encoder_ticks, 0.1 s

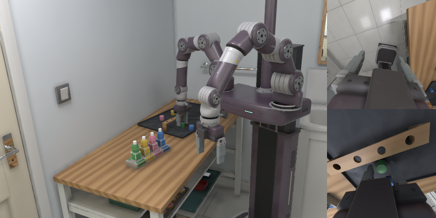R joints 86 33 54 86 0 6 0, 85 -501 34, 0 0 -100, -100 -8 0, 49. L joints -2 30 22 89 0 39 2, 482 171 212, 0 0 -100, 0 -100 0, 94. Torso joints 793. Base. Camera 1182 909 742, -53 -78 -32, -82 58 -5
3021,2420,2667,3032,2049,2119,2046,49,2023,2385,2304,3060,2047,2492,2074,94,793,0,0,2048

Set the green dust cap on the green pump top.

3022,2436,2671,3021,2049,2107,2045,49,2023,2385,2304,3060,2047,2492,2073,94,793,0,0,2048
